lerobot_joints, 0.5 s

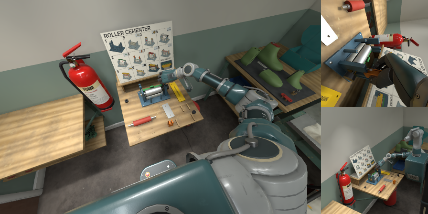R joints 41 56 -51 87 99 -39 -100, 622 -224 141, 67 1 -74, -2 100 0, 17, tips 15 30 124, 21 62 125, 4 63 125, -13 61 121, -28 59 109. Torso joints 804. Base. Head -19 59. Camera 117 -27 690, 48 -16 -86, -32 -95 0
{"j1.pos": 40.5, "j2.pos": 55.5, "j3.pos": -50.8, "j4.pos": 87.1, "j5.pos": 98.5, "j6.pos": -38.6, "j7.pos": -100.5, "grip.pos": 18, "thumb_x.pos": 14.9, "thumb_y.pos": 30.1, "thumb_z.pos": 124.5, "index_x.pos": 21.2, "index_y.pos": 61.8, "index_z.pos": 125.3, "middle_x.pos": 4.5, "middle_y.pos": 62.8, "middle_z.pos": 125.1, "ring_x.pos": -12.7, "ring_y.pos": 61.2, "ring_z.pos": 121.4, "little_x.pos": -27.6, "little_y.pos": 59.3, "little_z.pos": 109.1, "t1.pos": 804.4, "forward.pos": 0.0, "left.pos": 0.0, "turn_left.pos": 0.0, "pan.pos": -18.8, "tilt.pos": 59.2}

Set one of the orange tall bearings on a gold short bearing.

{"j1.pos": 39.0, "j2.pos": 53.7, "j3.pos": -51.0, "j4.pos": 84.6, "j5.pos": 98.3, "j6.pos": -37.6, "j7.pos": -102.2, "grip.pos": 2, "thumb_x.pos": 15.9, "thumb_y.pos": 40.6, "thumb_z.pos": 121.5, "index_x.pos": 20.8, "index_y.pos": 55.4, "index_z.pos": 123.2, "middle_x.pos": 4.5, "middle_y.pos": 60.9, "middle_z.pos": 124.3, "ring_x.pos": -12.7, "ring_y.pos": 59.4, "ring_z.pos": 120.7, "little_x.pos": -27.5, "little_y.pos": 60.1, "little_z.pos": 109.1, "t1.pos": 804.4, "forward.pos": 0.0, "left.pos": 0.0, "turn_left.pos": 0.0, "pan.pos": -18.8, "tilt.pos": 59.1}
